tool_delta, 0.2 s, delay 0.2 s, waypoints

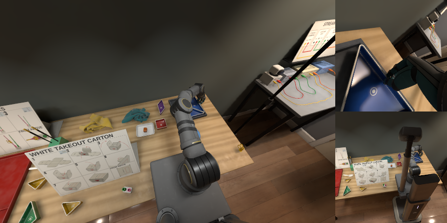R 270 714 642, -17 98 -8, 88 18 44, 0, tips 14 32 104, 17 43 104, 3 42 105. Base. Camera 749, 0 79 61, 100 0 0

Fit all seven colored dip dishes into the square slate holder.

R500501502502500501500t500499500i500501500m500501500 B501500500
